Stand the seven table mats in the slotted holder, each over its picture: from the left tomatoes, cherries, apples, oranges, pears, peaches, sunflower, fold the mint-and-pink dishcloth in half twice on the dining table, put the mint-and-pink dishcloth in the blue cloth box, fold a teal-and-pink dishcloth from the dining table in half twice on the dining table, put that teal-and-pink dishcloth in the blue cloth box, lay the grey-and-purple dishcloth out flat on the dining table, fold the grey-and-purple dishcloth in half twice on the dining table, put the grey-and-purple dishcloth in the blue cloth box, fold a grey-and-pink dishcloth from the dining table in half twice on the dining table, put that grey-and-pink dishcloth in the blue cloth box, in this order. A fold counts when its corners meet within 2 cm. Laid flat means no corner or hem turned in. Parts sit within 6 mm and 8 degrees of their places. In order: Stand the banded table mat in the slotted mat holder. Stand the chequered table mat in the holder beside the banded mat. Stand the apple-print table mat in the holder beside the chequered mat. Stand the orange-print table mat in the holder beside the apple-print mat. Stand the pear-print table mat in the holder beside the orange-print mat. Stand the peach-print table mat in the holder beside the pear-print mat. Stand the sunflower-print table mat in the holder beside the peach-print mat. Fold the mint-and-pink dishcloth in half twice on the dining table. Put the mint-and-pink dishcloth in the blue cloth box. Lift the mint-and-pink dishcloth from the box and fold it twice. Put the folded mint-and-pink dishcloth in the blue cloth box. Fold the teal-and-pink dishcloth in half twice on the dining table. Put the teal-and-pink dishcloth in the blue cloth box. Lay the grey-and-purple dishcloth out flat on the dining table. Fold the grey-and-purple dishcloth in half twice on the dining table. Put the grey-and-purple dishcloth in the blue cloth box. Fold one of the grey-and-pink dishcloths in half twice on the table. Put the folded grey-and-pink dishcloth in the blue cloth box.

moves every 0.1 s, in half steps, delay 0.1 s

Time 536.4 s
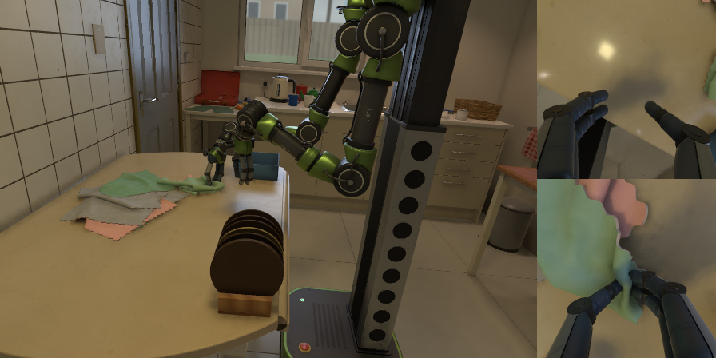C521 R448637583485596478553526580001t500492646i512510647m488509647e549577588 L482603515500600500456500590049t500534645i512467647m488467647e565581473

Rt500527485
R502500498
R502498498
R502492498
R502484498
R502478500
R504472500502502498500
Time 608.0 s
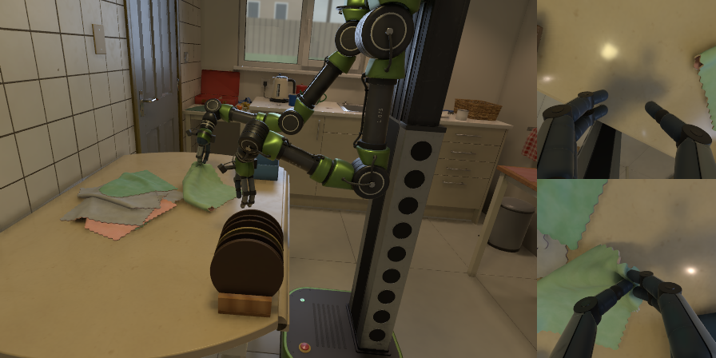C521 R433621596485599500517502599000t500500644i512509649m488515643e529567593 L486614495500600501459500591050t500534645i512467647m488467647e576581471

R493522521502494500500
R494524519502494500500
R494524519502494498500
R496524520
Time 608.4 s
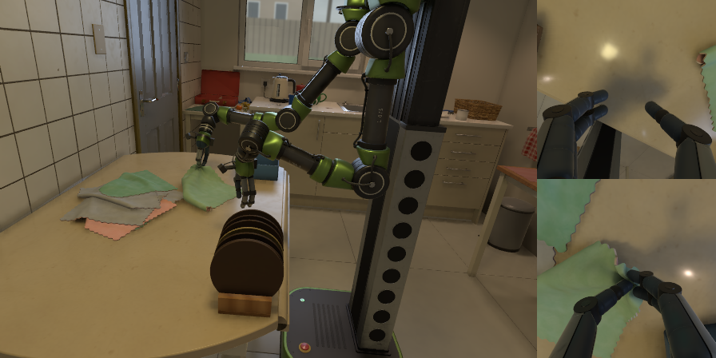C521 R432626600485599501513501599000t500500644i512509649m488515643e526565595 L486614495500600501459500591050t500534645i512467647m488467647e576581471

R495522522500494500500
R496524520500494500500
R494522519500494500500
R496522518502494498500
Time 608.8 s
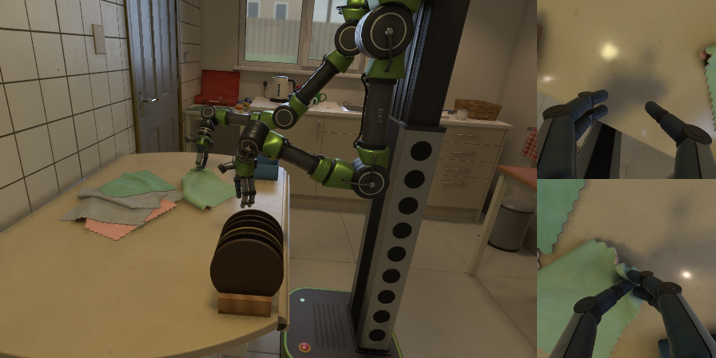C521 R430630603485599500510501600000t500500644i512509649m488515643e522562597 L486614495500600501459500591050t500534645i512467647m488467647e576581471

R496520518
R497514512502496500500m500497499
R499508508
hold
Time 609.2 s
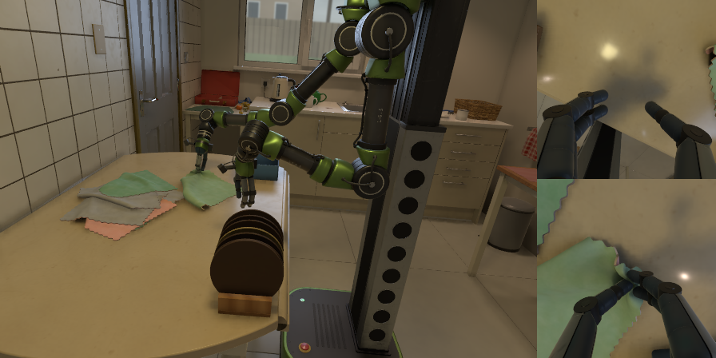C521 R429633606486599501507500600000t500500644i512509649m488515643e520560599 L486614495500600501459500591050t500534645i512467647m488467647e576581471

hold
R502498500
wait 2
L499500510
L497502526
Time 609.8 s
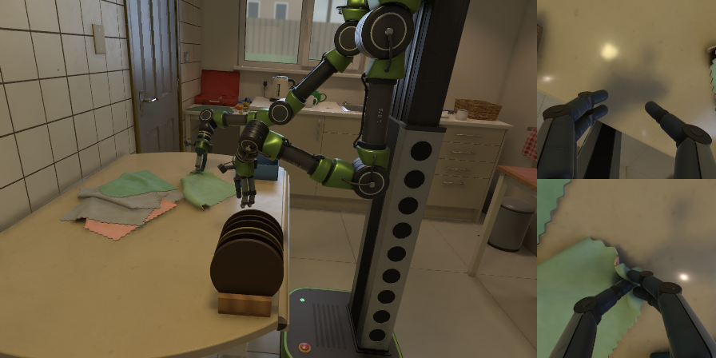C521 R429634606486599501507500600000t500500644i512509649m488515643e519560599 L486614495500600501459500591050t500534645i512467647m488467647e576581471

L490504551498500500500
L485504573496500500500
L481506590494500497500
L480508598494500497500
